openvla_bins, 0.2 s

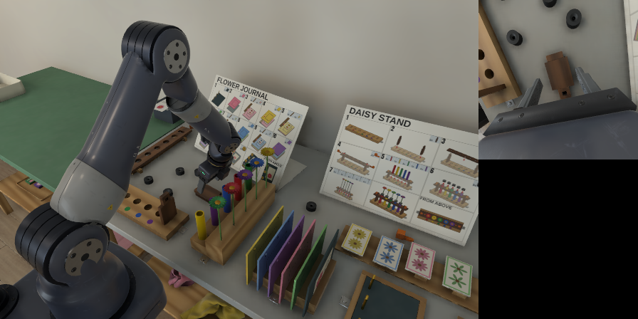R -98 77 1019, -27 61 74, 62 -48 62, 70. Base. Camera 727, -2 -80 -60

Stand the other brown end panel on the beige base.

129 132 131 128 128 128 161 128 128 128
